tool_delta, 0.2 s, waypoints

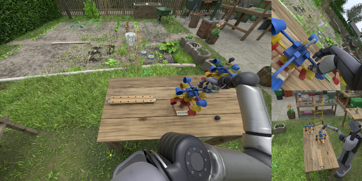R 413 426 368, -5 100 3, -6 -3 100, 21, tips 13 23 105, 20 57 105, 6 56 105, -8 33 54. Base. Head -33 50. Camera 645, 0 77 64, 100 0 0

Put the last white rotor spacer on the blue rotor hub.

R500500500500500500501t500500500i500500500m500500500r500500502 B500500500 E501500
